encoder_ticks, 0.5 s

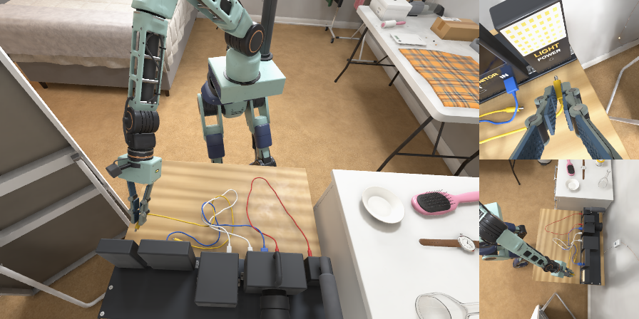R joints 61 44 11 106 -79 -7 57, 467 -458 96, 51 -28 -81, -51 -86 -2, 10. Torso joints 331. Camera 807 -303 735, -57 24 -79, 32 95 6
2737,2544,2172,3252,1146,1968,2701,10,331

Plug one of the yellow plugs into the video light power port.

2755,2643,2175,3151,1080,1901,2642,0,332
